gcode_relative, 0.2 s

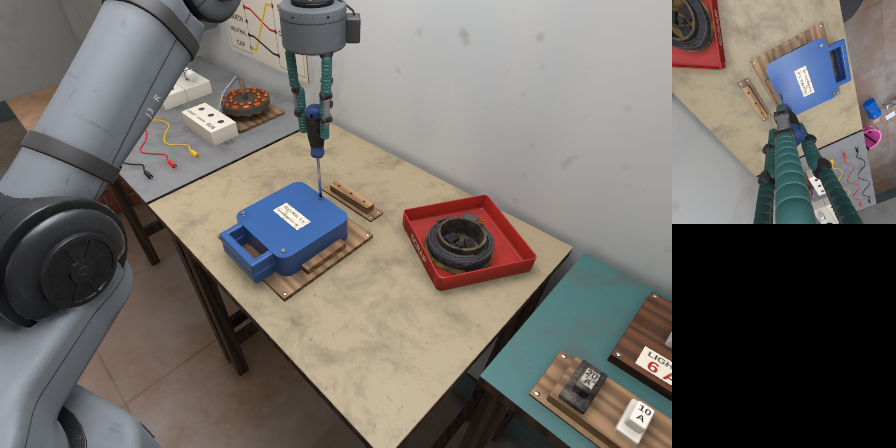R 681 32 229, -3 2 -100, -99 10 3, 36. Base. Camera 106 -282 594, 65 33 -68, 42 -91 -4

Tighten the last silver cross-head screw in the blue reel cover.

G91 G1 X-0.6 Y0.1 Z11.0 A-0.2 B0.1 C1.8 S0.0
